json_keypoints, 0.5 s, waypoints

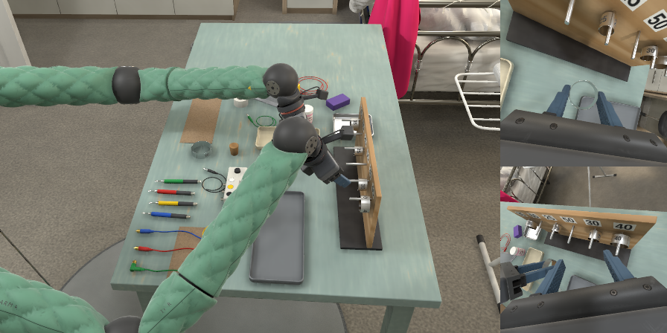R 1011 -196 184, 57 27 -77, 18 -96 -20, 72. L 1006 -49 111, 28 -40 -87, -27 -91 33, 49. Base. Camera 638 -993 978, 16 73 -67, 97 -24 -4
{"right": {"points": [942.4, -228.0, 276.7, 1002.8, -151.4, 193.1, 1019.6, -239.9, 174.7]}, "left": {"points": [972.2, -0.9, 215.9, 996.7, -80.0, 122.4, 1015.1, -17.6, 99.8]}, "base": [0.0, 0.0, 0.000]}

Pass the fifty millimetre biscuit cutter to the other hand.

{"right": {"points": [944.2, -229.5, 272.1, 985.4, -127.4, 205.8, 1031.4, -203.2, 181.4]}, "left": {"points": [992.7, 11.4, 235.9, 1004.2, -82.4, 156.0, 1016.9, -33.8, 123.3]}}
